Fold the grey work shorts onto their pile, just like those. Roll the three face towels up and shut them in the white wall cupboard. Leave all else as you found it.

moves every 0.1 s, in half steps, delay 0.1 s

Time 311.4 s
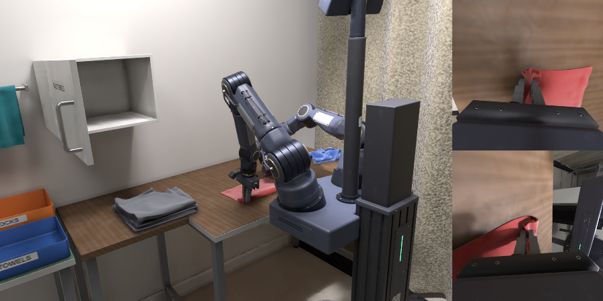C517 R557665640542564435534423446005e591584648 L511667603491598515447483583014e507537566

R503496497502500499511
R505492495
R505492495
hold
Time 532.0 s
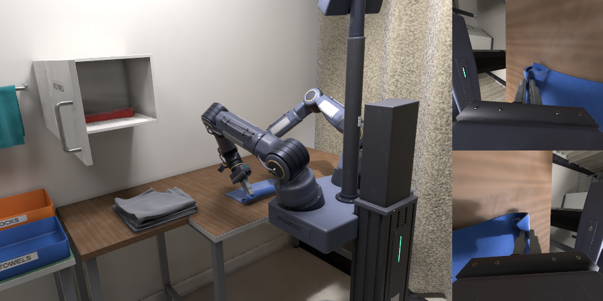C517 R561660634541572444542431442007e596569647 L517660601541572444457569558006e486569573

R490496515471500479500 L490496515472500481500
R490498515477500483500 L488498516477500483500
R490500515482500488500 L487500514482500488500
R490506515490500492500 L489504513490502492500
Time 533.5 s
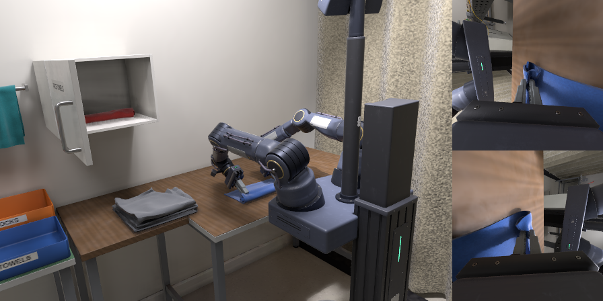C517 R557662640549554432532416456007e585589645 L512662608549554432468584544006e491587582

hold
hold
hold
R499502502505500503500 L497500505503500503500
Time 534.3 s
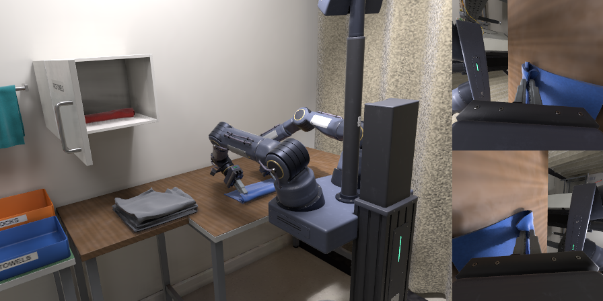C517 R555663642547560435534420451007e586587645 L510663610547560435465580549006e491586582

R497512505510502508500 L496512507508502508500
L499508502
R500502500
L499500498
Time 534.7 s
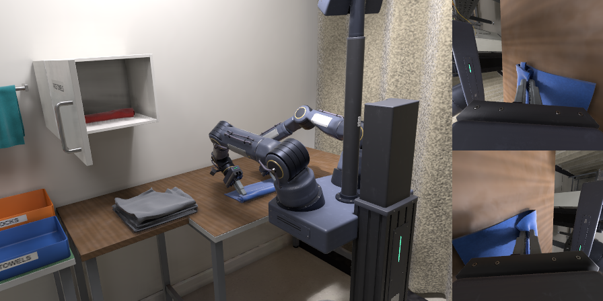C517 R555665643544564437537423447007e587585646 L509665611544564437463577552006e491585582

hold
R502498499500498500512
hold
R501498498500500500500
hold
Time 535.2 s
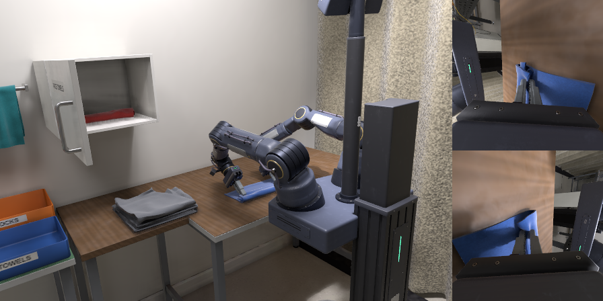C517 R555665643545564438537423448019e587586646 L509665611544564437463577552006e491585582

hold
R503496495
R504492493
R504492493
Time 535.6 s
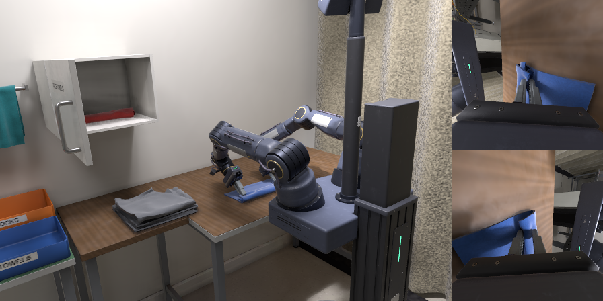C517 R555664642544564437537423447019e587585646 L509665611544564437463577552006e491585582

hold
hold
R501498502502500501500
R493492512508500506500
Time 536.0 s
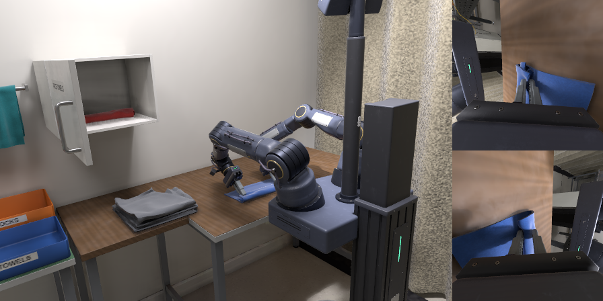C517 R555664642544564437537423447019e588584646 L509665611544564437463577552006e491585582

R483486523516500512500
R484482519523500517500
R492480508526500518500
R500476500528500517500
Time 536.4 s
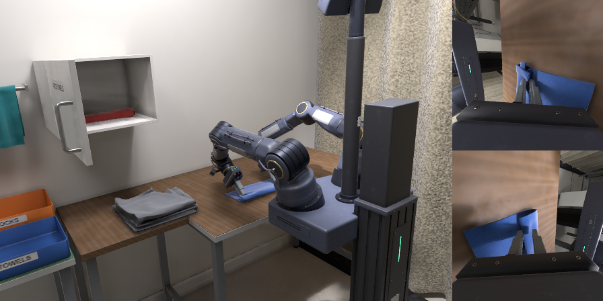C517 R553661646538575446543434439019e591574646 L509665611544564437463577552006e491585582

R502474499528500519500
R503476497529500521500
R505482495529500521512
R508490490530500519500
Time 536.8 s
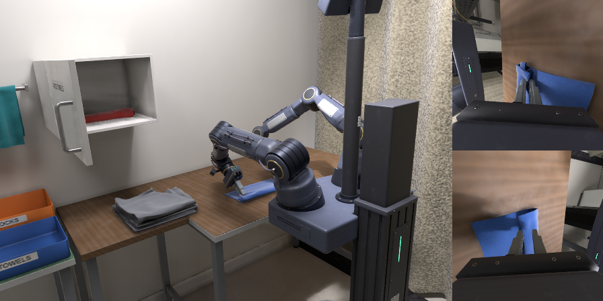C517 R553657645526589462551454428019e599558644 L509665611544564437463577552006e491585582

R507496488530500519500e538446486
R509500487529500521500e535452484
R513500486529500521500
R514500482528500519500
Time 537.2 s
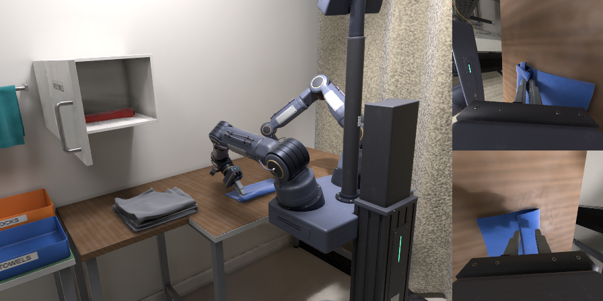C517 R555657643513598482556478420031e606547640 L509665611544564437463577552006e491585582

R515500477528500519500
R518502474530500521500
R518500474528500519500
R512498482516500512500
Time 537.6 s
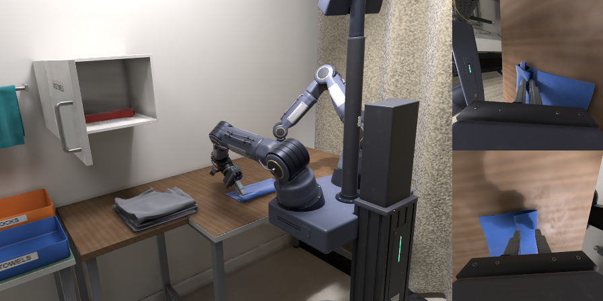C517 R558657639498600503558503418031e608536632 L509665611544564437463577552006e491585582

hold
hold
hold
R501510496502500501504
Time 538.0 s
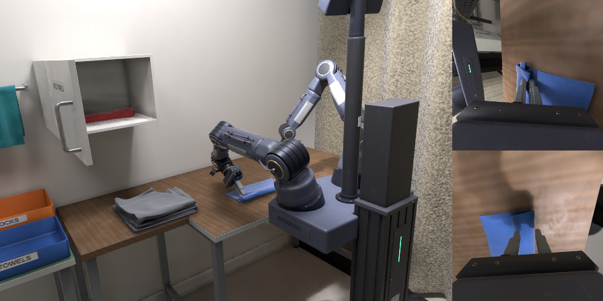C517 R559657638495600507557509419031e607534630 L509665611544564437463577552006e491585582

R500520494505500503500
R500526494507500504500
R501526496
R501526496
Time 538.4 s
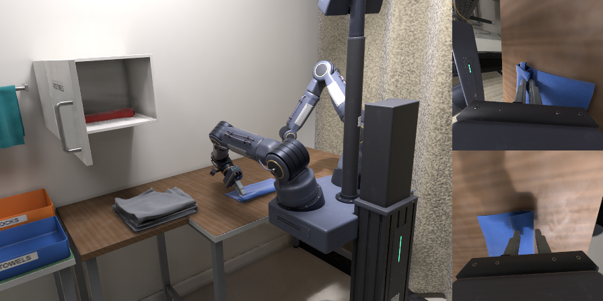C517 R559661637493599511557513419034e602535629 L509665611544564437463577552006e491585582

R499524498
R500524500
R498524501
R500516500
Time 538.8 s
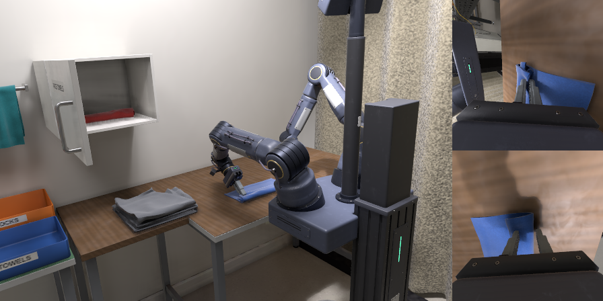C517 R559667637493599511557513419035e597538630 L509665611544564437463577552006e491585582

R500506500501500502497
hold
R502504499502500499500
R502504499502500499500
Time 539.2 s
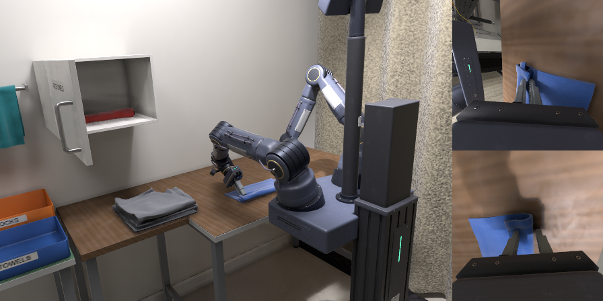C517 R558667637492599511557514419035e596538629 L509665611544564437463577552006e491586582

R502504499502500501500
R501502498501500502497
hold
R503502497500500500497
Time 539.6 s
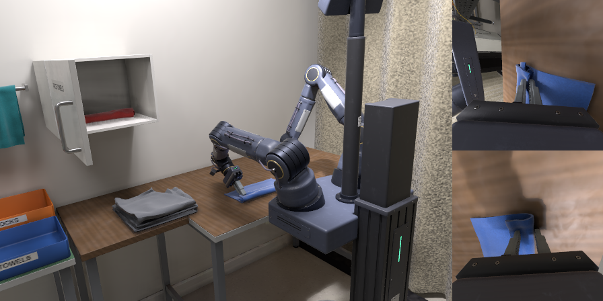C517 R558667638490599513557516419029e595538628 L509665611544564437463577552006e491586582

R503502497502500499500
R505502495502500499497
hold
R503504497500500500497
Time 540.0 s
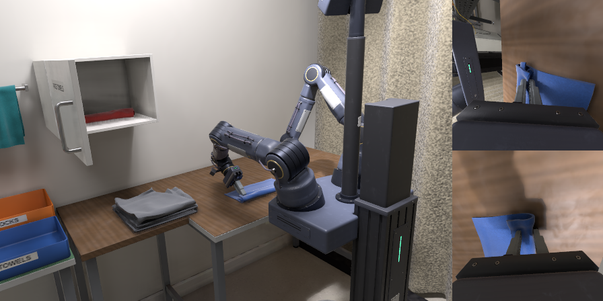C517 R558667637490598514557518420025e594537626 L509665611544564437463577552006e491585582

hold
R503504497499500498497
hold
R503504497498500499497
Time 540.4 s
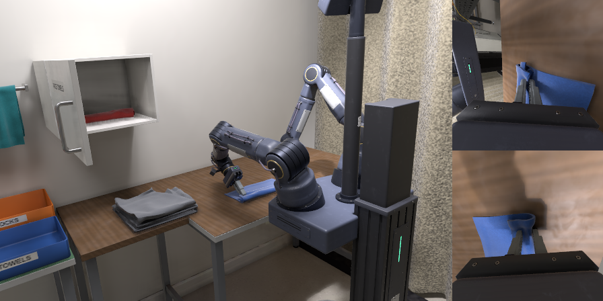C517 R558667637490598515557518420021e594537626 L509665611544564437463577552006e491585582

hold
R504504499500502500497
hold
R503504497499500498497
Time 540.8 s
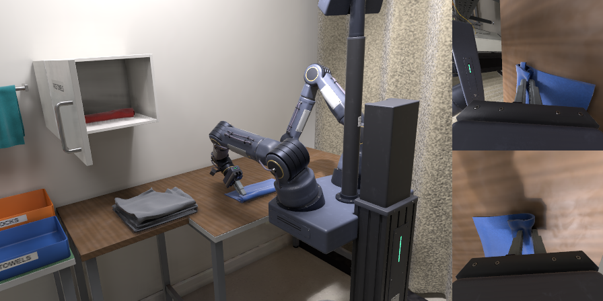C517 R558667637490598515556518419019e594537626 L509665611544564437463577552006e491586582

hold
R504504499500500500497
hold
R503504497499500498497
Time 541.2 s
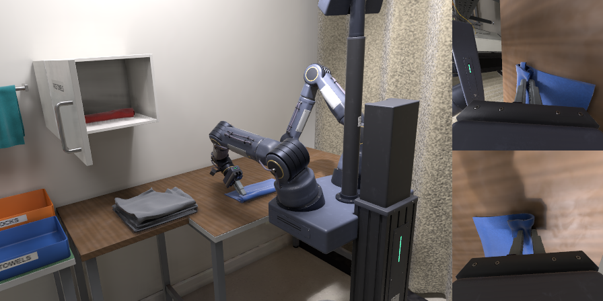C517 R558667637490598515556518419016e594537626 L509665611544564437463577552006e491586582

hold
R502504499500500500497
hold
R503504497499500498497
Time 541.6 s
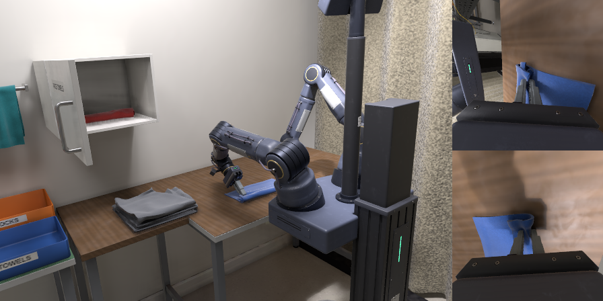C517 R558667637490598515557518420015e594537626 L509665611544564437463577552006e491586582

hold
R502504499498500501497
hold
R503504497500500500497
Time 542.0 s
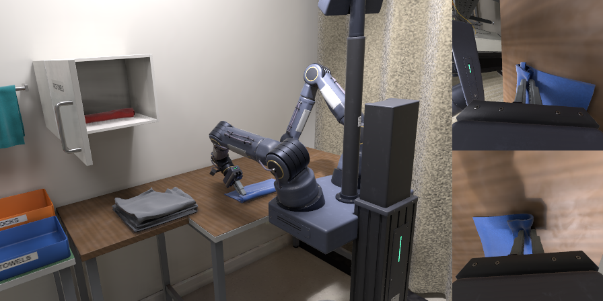C517 R558667637490598514557517419013e595537627 L509665611544564437463577552006e491586582

hold
R501506498499500498497
hold
hold
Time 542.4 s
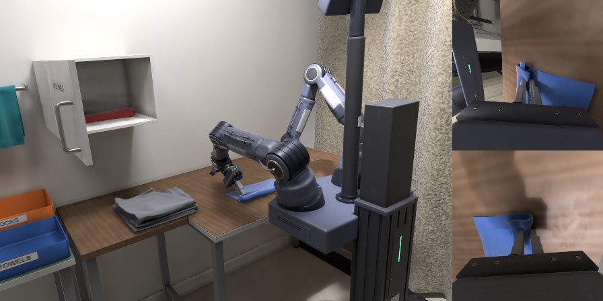C517 R558667637490598514557517420013e594537627 L509665611544564437463577552006e491586582

L501500498500500500513
hold
hold
hold
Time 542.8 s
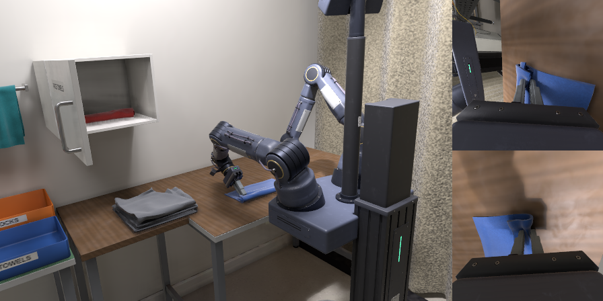C517 R558667637490598514557517420013e594537627 L509665611544564437463577552019e491586582

L502498499
L503494497502500499500
L504490493
L504492493
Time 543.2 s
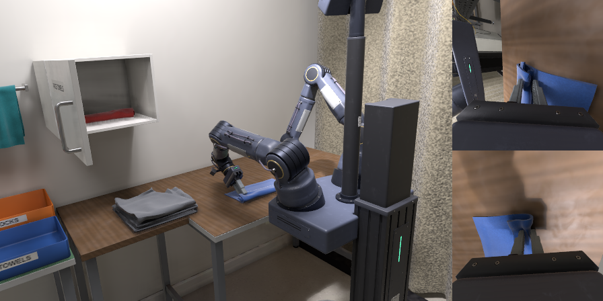C517 R558667637490598514557517420013e594537627 L510664610544564437463577553019e491584581

hold
hold
L499498502501500502500
L491492513508500506500
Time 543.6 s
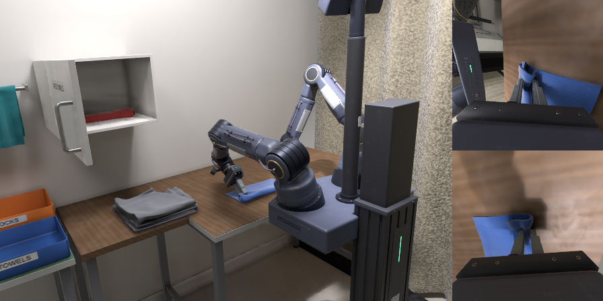C517 R558667637490598514557517420013e594537627 L510664610544564437463577553019e491584581

L483486523518500512500
L484482519523500517500
L492480508526500518500
L499476502528500519500
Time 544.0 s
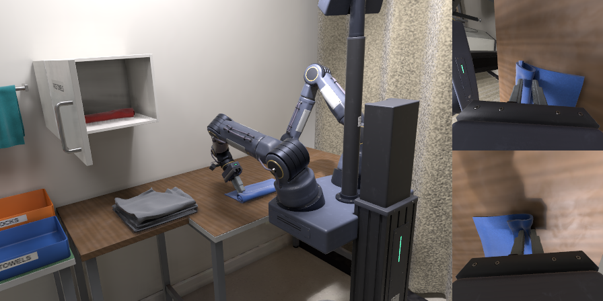C517 R558667637490598514557517420013e594537627 L507661614537577447456564563019e490574578

L502474499530500519500
L505478495528500519500
L504482493528500519516e495434458
L506490492529500521500
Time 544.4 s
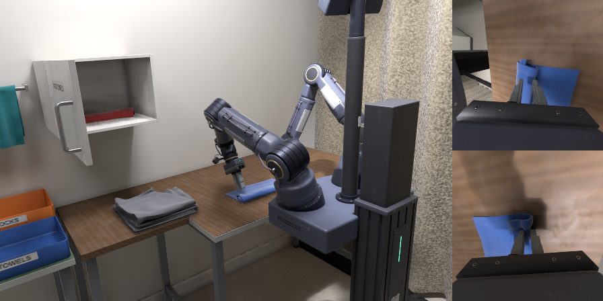C517 R558667637490598514557517420013e594537627 L508656613525590464448543574019e488558570

L506498490530500521500
L509502487528500519500
L510502485528500519500
L514500482528500519500
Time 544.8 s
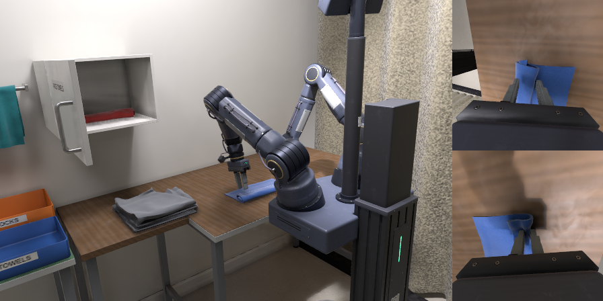C517 R558667637490598514557517420013e595537627 L509657611511598484444519580035e491547563

L517500477530500521500
L518500474528500519500
L522500473528500517500
L514500484517500510500
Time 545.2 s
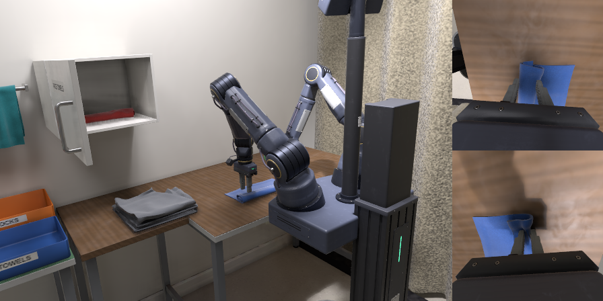C517 R558667637490598514557517420013e595537627 L513657606497600504443495582035e499536560

L508500492507500504500
hold
hold
L501510502503500503503
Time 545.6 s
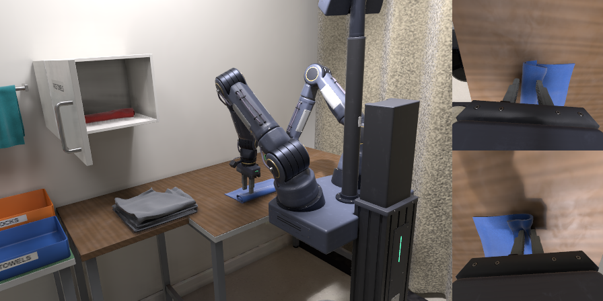C517 R558667637490598514557517420013e595537627 L513657605495600507443491581035e501534560

L499520504505502505500
L499524502505502505500
L499524502503502503500
L501524502
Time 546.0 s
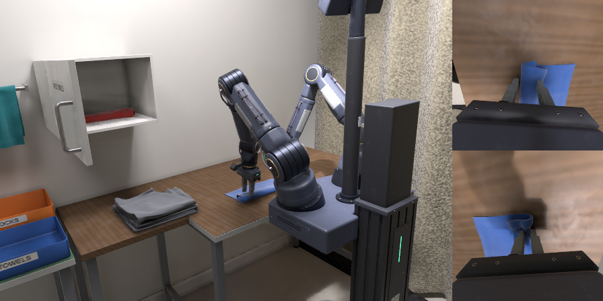C517 R558667637490598514557517420013e595537627 L513662606492599511444487582038e504535564

L498526501
L500526500
L500524500
L500514500
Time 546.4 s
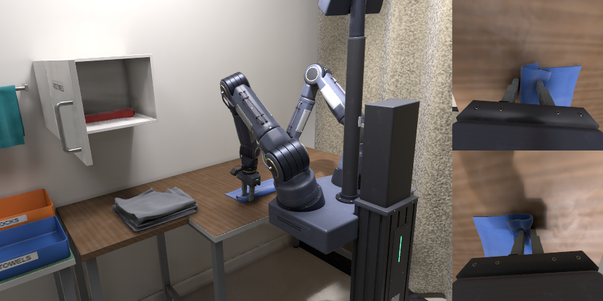C517 R558667637490598514557517420013e595537627 L513667607492599511444487582038e505539568

L499504498502500501497
hold
hold
L501500498500500500497
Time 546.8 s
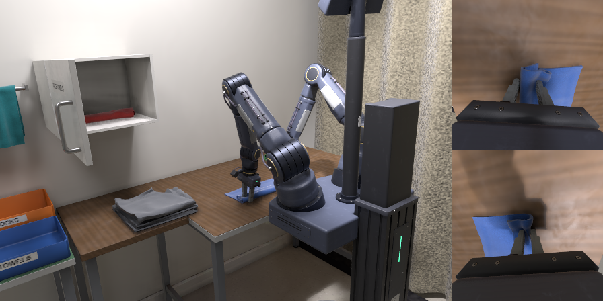C517 R558667637490598514557517420013e595537627 L513668607491599512444485582036e506538569

hold
L501500498502500501497
hold
L501500498502500501497
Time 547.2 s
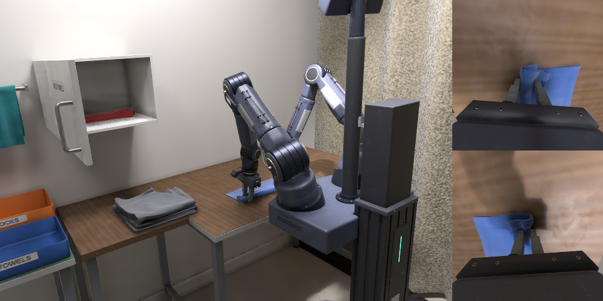C517 R558667637490598514557517420013e595537627 L513667607491599513444484582030e508538570

hold
L501498498501500502497
hold
L499500498500500500497
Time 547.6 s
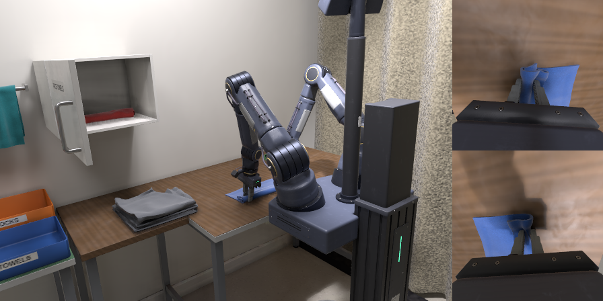C517 R558667637490598514557517420013e595537627 L513667607490598514445483581025e510537570

hold
L500500500500500500497
hold
L502500499500500500497
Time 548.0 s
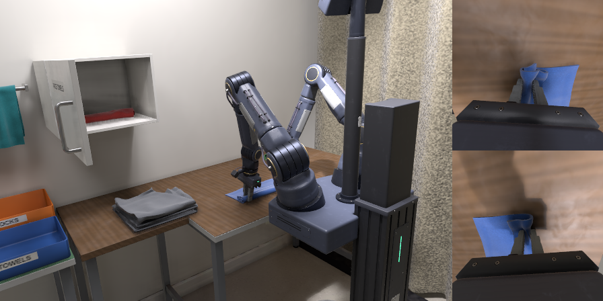C517 R558667637490598514557517420013e595537627 L513667607490599514445483581021e509537570

hold
L499502498500500500497
hold
R503504497498502499500 L499500498498500499497
R507502494489502491500 L503496495488500493500
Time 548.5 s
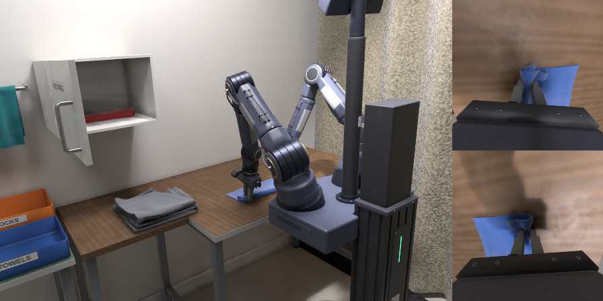C517 R558667637490598514557517419013e595537627 L513667607490599514445483582017e508537569

R510496491477502483500 L506492490477500485497
R513494486470502479497 L508490485472500481500
R513492486468502480500 L508488485470500479497
R511490487468502480500 L509486487470500479500
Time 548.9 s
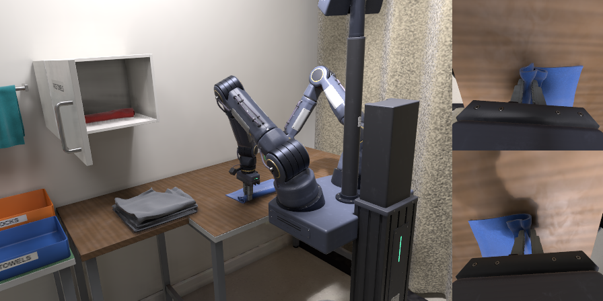C517 R560666636501600499556499417012e604543637 L514666605500600498444501583016e495543565

R509488489468502480500 L508486490470500479497
R508488490468500480497 L506488490470500479500
R508488490468500480500 L504488491470500479497
R506488492470500479500 L504488493470500479500
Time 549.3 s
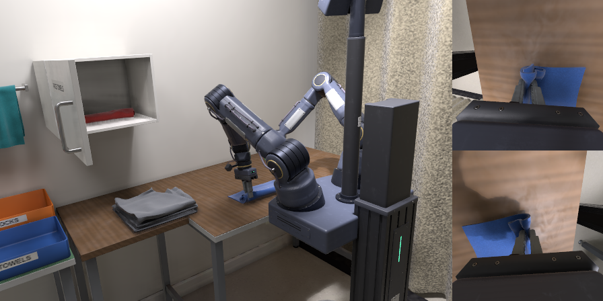C517 R561664634515596477554472420009e606551642 L515663603515596477446528579013e489551565

R504488493470500479500 L504488493471500479497
R504488493470500479497 L504488493471500479500
R504488493468500480500 L504488493470500479497
R503490497470500479500 L503492495468500482500
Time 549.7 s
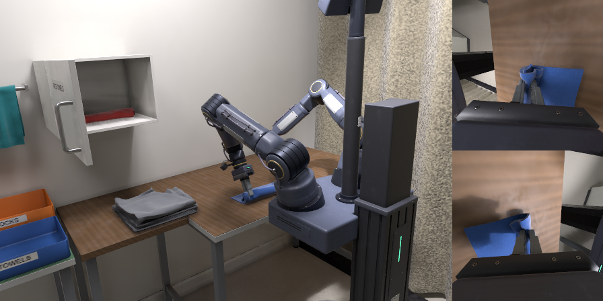C517 R562661633529585457548448429008e602560646 L516661602530585457452552571012e486560569

R501492502470498481500 L500494500470500481500
R496494507470498481500 L495494505470500481497
R489496513470500479500 L489496513470500481500
R488498516472500481500 L488498516472500481500
